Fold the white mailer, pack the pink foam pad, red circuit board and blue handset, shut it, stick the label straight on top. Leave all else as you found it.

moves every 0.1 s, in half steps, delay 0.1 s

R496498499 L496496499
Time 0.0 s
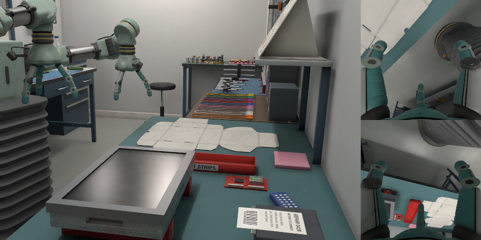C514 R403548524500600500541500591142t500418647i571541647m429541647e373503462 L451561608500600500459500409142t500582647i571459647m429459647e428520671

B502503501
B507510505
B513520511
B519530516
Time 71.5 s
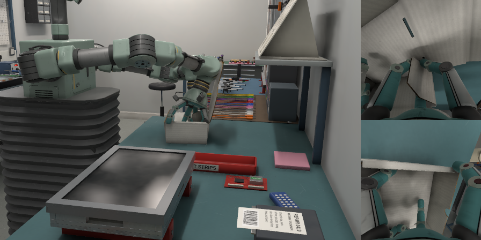C514 R505588580464589473413478544118t500437646i569534643m447531647e470517559 L519595619508599489496511599000t500506644i503492645m493494646e489549689

Ri473490504
Ri472490503
Ri470491503
R501508498i468491502
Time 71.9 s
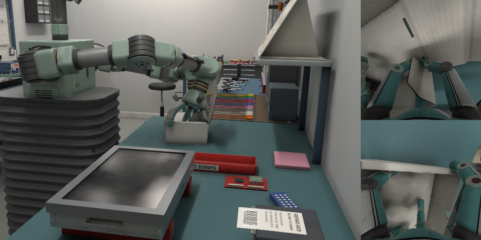C514 R506588580465590473412479543114t500438646i566530645m447531647e470517557 L519595619508599489496511599000t500506644i503492645m493494646e489549689

Ri466491502
Ri465491501
Ri463491501
Ri461492500
Ri460492500
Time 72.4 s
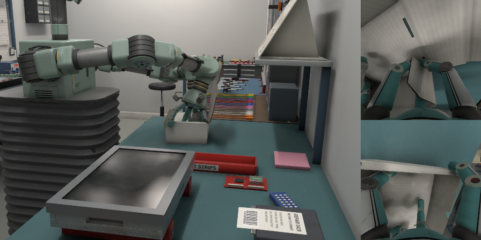C514 R505588580465590474412478542113t500438646i564529645m447531647e470517557 L519595619508599489496511599000t500506644i503492645m493494646e489549689

Rt500496500i458492499
R501500498504504501500i457491499
R499494496510500503500i456491498
R500488494513496504500i455492498
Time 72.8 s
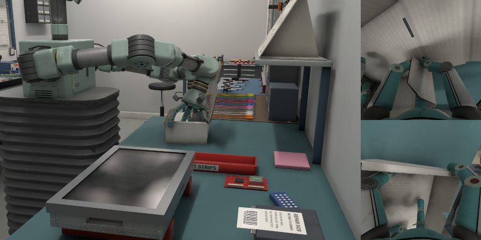C514 R505588579466591476411477539109t500439647i559529646m447531647e470517556 L519595619508599489496511599000t500506644i503492645m493494646e489549689

R502482494513494504500i459494496
R503476497510498501500t500498499
R502472501508500500500
R502470501504502499500i470492495
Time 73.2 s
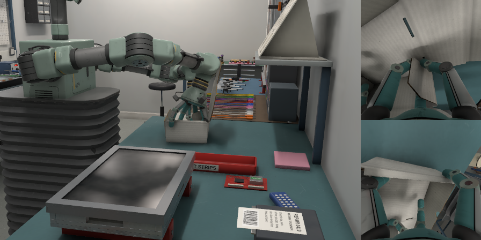C514 R505585578465592482409471530103t500438646i545532647m447531647e469515551 L519595619508599489496511599000t500506644i503492645m493494646e489549689

R503468503502504499500t500499500i473493495
R507470510499518498500i476495495
R509474519495530496500t500499500i480496496
R507480519493530496500i482497496
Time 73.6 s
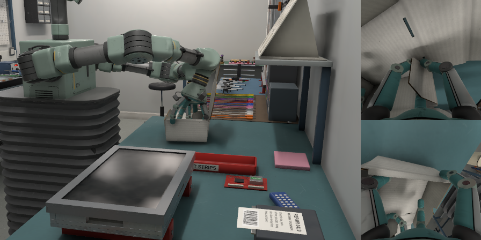C514 R505582578465593485409471530099t500438646i542528648m447531647e468513549 L519595619508599489496511599000t500506644i503492645m493494646e489549689

Ri480498497
Rt500498500i478500497
Ri478501497
Ri479502497
Rt500497500i479503497
Ri480504497
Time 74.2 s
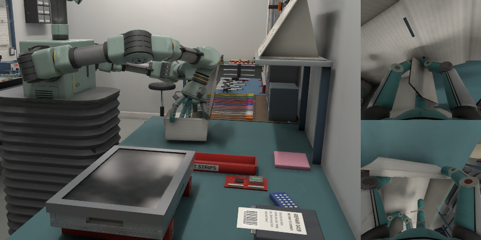C514 R505581579466593488412473539102t500440647i550526647m447531647e468513549 L519594619508599489496511599000t500506645i503492645m493494646e489549690

Ri480505497
Ri481506497
Rt500496500
Ri482507498
Ri490504499
Rt500497499i510500501
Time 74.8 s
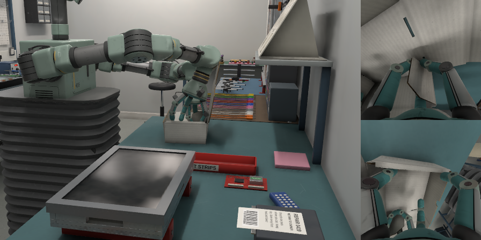C514 R506580580465593488413473540098t500438647i536532645m447531647e468512550 L519595619508599489496511599000t500506644i504492645m493494646e489549689

Rt500498499i516500502
Ri516499501
R495494503496506501500i510498500
R488490507492512500500
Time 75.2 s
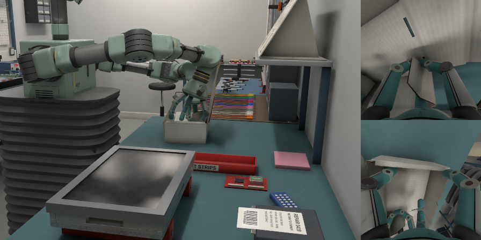C514 R506580580465593487413473541105t500438646i548532647m447531647e468512550 L519595619507599489496511599000t500506644i504492645m493494646e489549689

R488498507489512501500t500499500
R493514502489506501500
R499518498t500501500
Rt500501500
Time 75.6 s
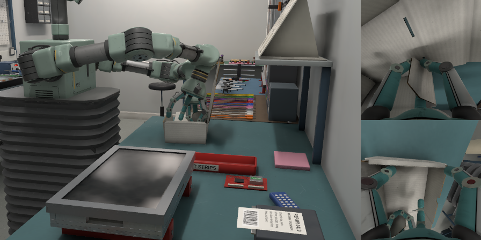C514 R504579582465592484415475547108t500436646i553530647m447531647e468512552 L519595619507599489496511599000t500506644i504492645m493494646e489549689

hold
R499504498
R499504498499500502500
hold
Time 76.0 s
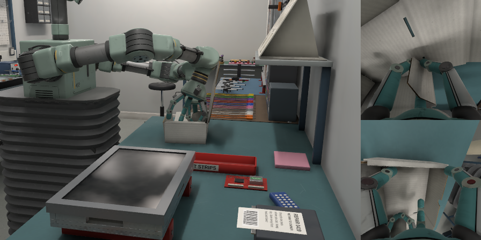C514 R504581581465592482415477548106t500438646i553530647m447531647e468512553 L519595619507599489496511599000t500506644i504492645m493494646e489549689

Rt500500501
R501504498500504500500
R501512502496508499500
R501520502492510500500
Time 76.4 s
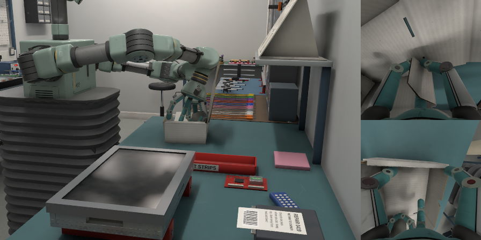C514 R504581581464592482416477549106t500439647i553530647m447531647e469513553 L519595619507599489496511599000t500506644i504492645m493494646e489549689

R499526502
R500526500494504500500
R499530498496500501500
R497536495496498501500t500498499i496500502
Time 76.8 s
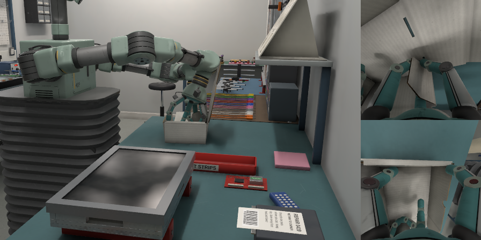C514 R505584582463591478418479553108t500440647i557531645m447531647e469514556 L519595619507599489496511599000t500506644i504492645m493494646e489549689

R497538495498498499500i493500503
R498538493t500498499i490499503
R496534493503500497500t500498500i487498504
R494530490t500498500i484497505
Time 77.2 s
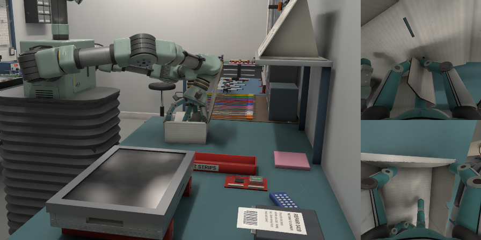C514 R505586583461588474418479553113t500439646i563533643m447531647e470517561 L519595619507599489497511599000t500506644i504492645m493493646e489549689

Rt500498500i481497505
R497526489507500491500i478496505
Ri476495505
R497530489i474494505
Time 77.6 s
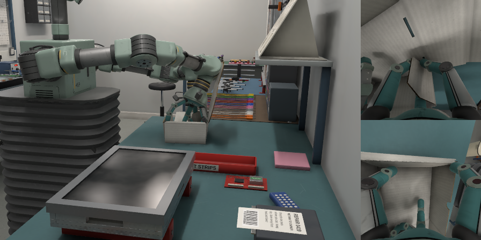C514 R505586583460587473418479553114t500438646i564534644m447531647e470517563 L519595619508599489497511599000t500506644i504492645m493494646e489549689

R497536489i472494505
R495538488i470493505
Rt500499500i468492504
R495536488i465492504
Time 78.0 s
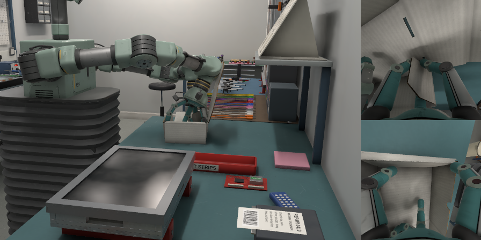C514 R505586583459587472418479553114t500438646i564534644m447531647e470518564 L519595619508599489497511599000t500506644i504492645m493493646e489549689

Ri463491504
Ri461491503
R495538488i459490503
R497542489i457490502e499526444
R497546489t500501500i456489502e498528441
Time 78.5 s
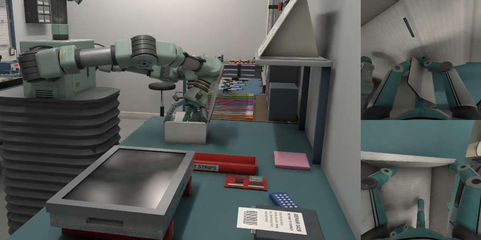C514 R505586583459587472418478553114t500438646i564534644m447531647e471518565 L519595619508599489497511599000t500506644i504492645m493494646e489549689

Ri453489501e499524444
Rt500502500i452489501
Ri451489500
Ri450489500
